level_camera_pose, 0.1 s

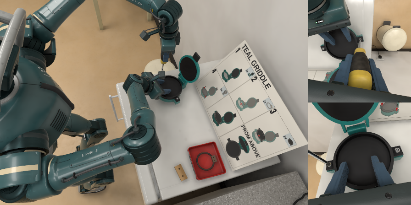R 81 834 482, 62 69 37, 51 0 -86, 45. L 73 697 546, 1 100 -1, -6 1 100, 29. Base. Camera 1743, 4 90 43, 100 -4 0
R520708370562569537551500414045 L518674387501600499494501600029 B500500500

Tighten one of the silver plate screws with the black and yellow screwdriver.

R520711370561571536551500414045 L518676386500600500546500589000
